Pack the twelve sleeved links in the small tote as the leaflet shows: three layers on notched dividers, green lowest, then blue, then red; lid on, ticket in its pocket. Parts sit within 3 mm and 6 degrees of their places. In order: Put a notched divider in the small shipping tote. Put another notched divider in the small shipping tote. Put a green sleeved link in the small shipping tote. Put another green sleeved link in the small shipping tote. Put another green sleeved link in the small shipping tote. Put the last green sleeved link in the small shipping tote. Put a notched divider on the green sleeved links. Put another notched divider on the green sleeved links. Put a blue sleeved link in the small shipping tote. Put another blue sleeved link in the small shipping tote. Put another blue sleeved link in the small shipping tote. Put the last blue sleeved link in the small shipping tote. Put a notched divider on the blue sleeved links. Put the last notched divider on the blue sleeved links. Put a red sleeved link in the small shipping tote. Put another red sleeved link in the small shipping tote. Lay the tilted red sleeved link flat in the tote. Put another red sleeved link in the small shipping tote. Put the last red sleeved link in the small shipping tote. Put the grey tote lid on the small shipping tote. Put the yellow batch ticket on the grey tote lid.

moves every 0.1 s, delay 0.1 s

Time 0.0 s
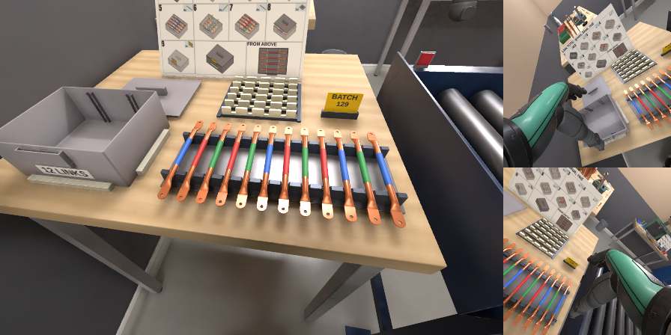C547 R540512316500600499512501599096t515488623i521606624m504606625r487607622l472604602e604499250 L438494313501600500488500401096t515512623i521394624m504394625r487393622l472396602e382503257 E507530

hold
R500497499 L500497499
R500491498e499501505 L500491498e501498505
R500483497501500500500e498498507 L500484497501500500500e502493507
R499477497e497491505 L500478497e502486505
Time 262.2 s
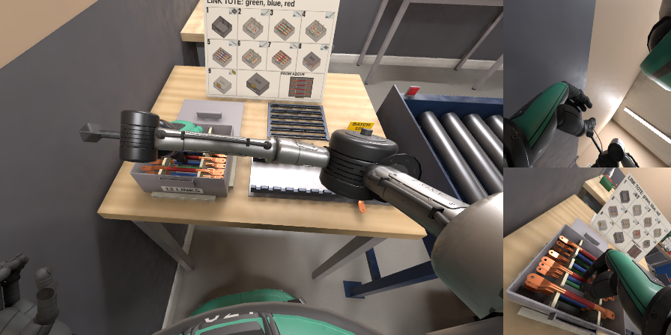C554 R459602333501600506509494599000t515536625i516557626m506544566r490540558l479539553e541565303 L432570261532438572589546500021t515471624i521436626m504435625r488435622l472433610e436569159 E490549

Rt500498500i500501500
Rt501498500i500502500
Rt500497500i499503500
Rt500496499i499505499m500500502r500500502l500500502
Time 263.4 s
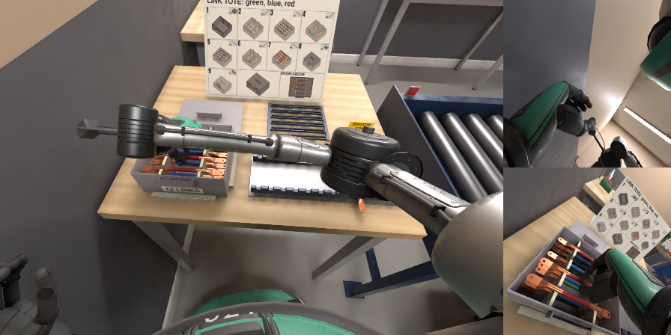C554 R460598333501600506508494600007t515532624i516562626m506545572r490540564l478539559e542565304 L432570261532438572589546500021t515471624i521436626m504435625r488435622l472433610e436569159 E490549

R534481498499486500500m500499501
R542487498499482500500m500499501e557494503
R546493497499481499500l500500501
R546496498499481499500m500499501
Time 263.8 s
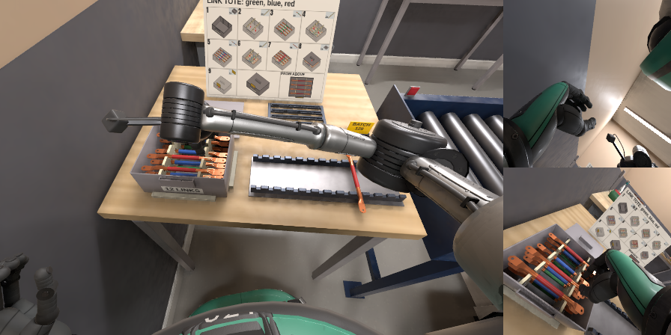C554 R476590332499600506484494599006t515532624i516562625m506544574r490540566l478539559e564562306 L432570261532438572589546500021t515471624i521436626m504435625r488435622l472433610e436569159 E490549

R546500498499480499500
R545502498499480500500
R545503497498480500500
R546504497498481499500e559481471
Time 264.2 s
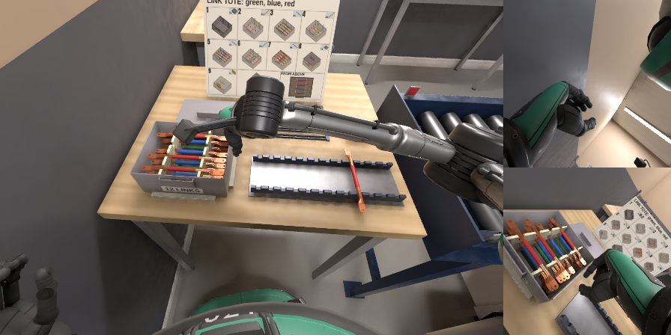C554 R493592330499600504459495591006t515532624i516562625m507544574r490540566l478539560e588561295 L430572260533438571589546499021t515471624i521436626m504435625r488435622l472433610e433571158 E490549

R546504498499481499500e555476467
R546505498499481499500
R545506498499480500500
R545506498499480500500
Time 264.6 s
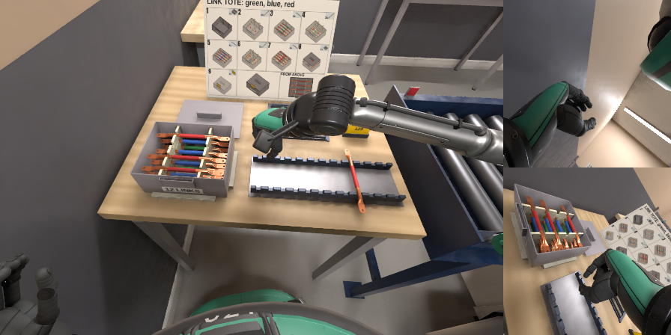C554 R512593331499600503435497576006t515532624i516562625m507544574r490540566l478539560e610549285 L432570261532438572589546500021t515471624i521436626m504435625r488435622l472433610e436570159 E490549

R546506498499480500500
R546507498499481499500
R546508498498481499500
R545507498498480499500
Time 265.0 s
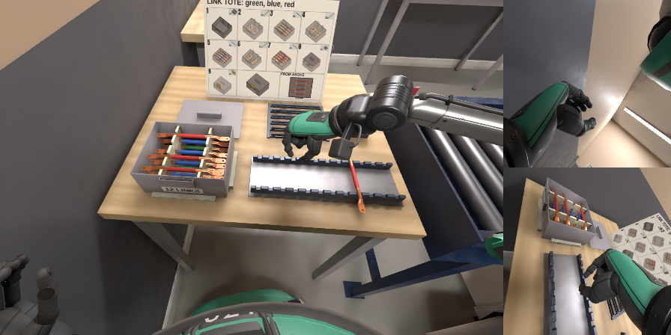C554 R530596330499600502417498556006t515532624i516562625m507544574r490540566l478539560e621539270 L432570261532438572589546500021t515471624i521436626m504435625r488435622l472433610e436570160 E490549

R545507499499480499500
R545508498499480500500
R546509498499480500500
R544509497499481500500
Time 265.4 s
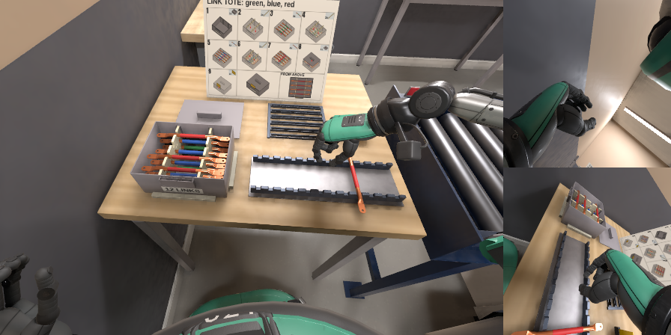C554 R546598330499600501406499534006t515532624i516562625m507544574r490540566l478539560e624533264 L432570261532438572589546500021t515471624i521436626m504435625r488435622l472433610e436570160 E490549

R540510498499482499500
R534510498499484499500
R529510498499487499500
R521509499499491499500
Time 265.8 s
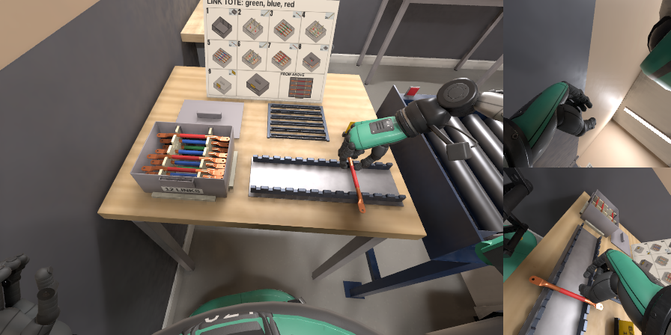C554 R563603329500600500400500510006t515532624i516562625m507544574r490540566l478539560e625530260 L432570261532438572589546500021t515471624i521436626m504435625r488435622l472433610e436570160 E490549

R513509499499494499500
R505507499
R502503500500499500500
hold
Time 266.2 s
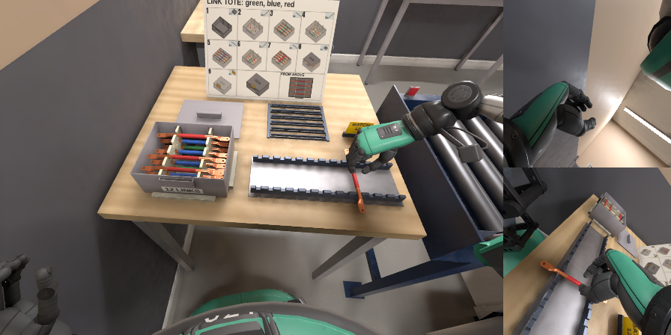C554 R567605329500600499400500505006t515532624i516562625m507544574r490540566l478539560e625531261 L432570261532438572589546500021t515471624i521436626m504435625r488435622l472433610e436570160 E490549

hold
hold
R500505500
R500510500
R500514500
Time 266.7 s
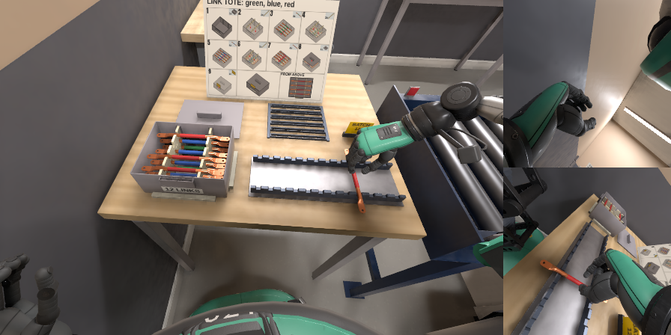C554 R567607329500600499400500505006t515532624i516562625m507544574r490540566l478539560e625532261 L432570261532438572589546500021t515471624i521436626m504435625r488435622l472433610e436570160 E490549

R500513500
R500511500
R500507500
R500503500
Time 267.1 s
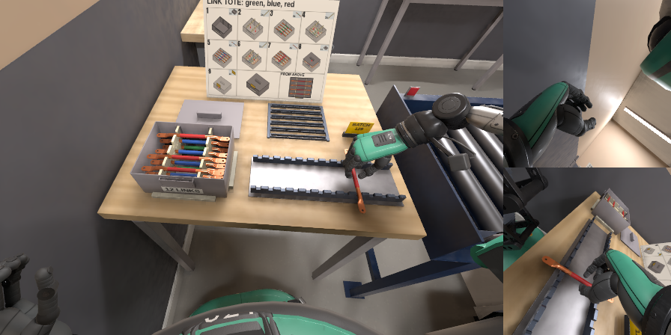C554 R567612329500600499400500505006t515532624i516562625m507544574r490540566l478539560e625533262 L432570261532438572589546500021t515471624i521436626m504435625r488435622l472433610e436570159 E490549

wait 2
Rt500501500i500499500
Rt500504500i500497500
hold
Ri500497500
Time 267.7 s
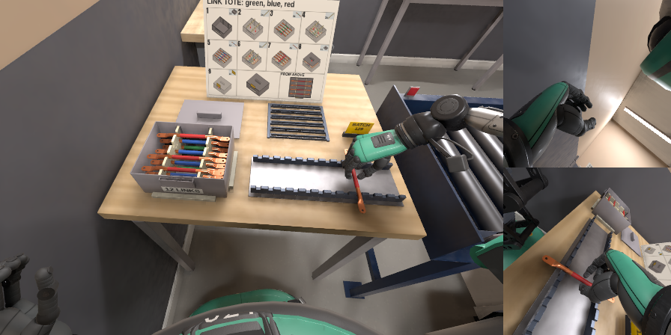C554 R567612329500600499400500505003t515534624i516560625m507543574r490540566l478539560e625533262 L432570261532438572589546500021t515471624i521436626m504435625r488435622l472433610e436570160 E490549

Rt500503500i500496500
Rt500503500
Rt500501500i500499500
Rt501503499i501497499m500500499l501500499
Rt501507497i501493497m500500497r500500497l501500497
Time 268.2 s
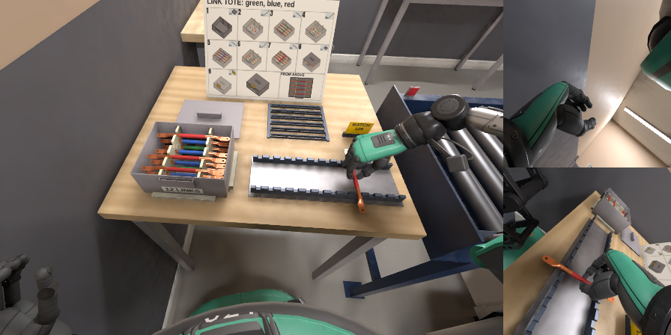C554 R567612329500600499400500505000t515536624i516558626m507543574r490540566l478539560e625533262 L432570261532438572589546500021t515471624i521436626m504435625r488435622l472433610e436570160 E490549

Rt501507498
R500499500t500507498i501493498m500500497
R500494500m500500497r500500497l500500498
R500488500m500500497l500500498
